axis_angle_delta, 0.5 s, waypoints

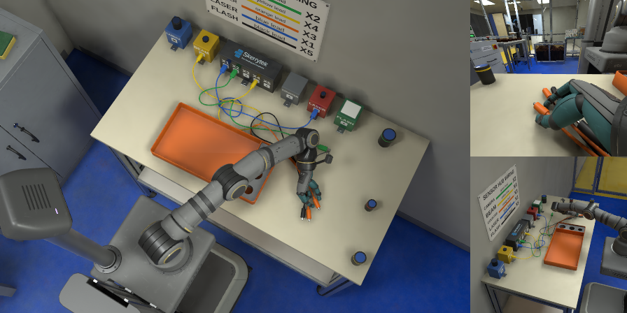R 437 -326 11, -19 -71 -68, -97 25 0, 11, tips 14 23 104, 13 56 106, 5 37 62. Base. Camera -31 -352 1619, 28 20 -94, 50 -87 -3

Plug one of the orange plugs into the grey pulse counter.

position: 0.1 0.0 -0.2; rotation: 0.15 -0.12 0.98 0.8; gripper: 0.0; thumb: 0.0 1.3 -0.4; index: 0.1 -1.5 -0.5; middle: 0.0 0.0 -0.2
base: 0.0 0.0 0.0
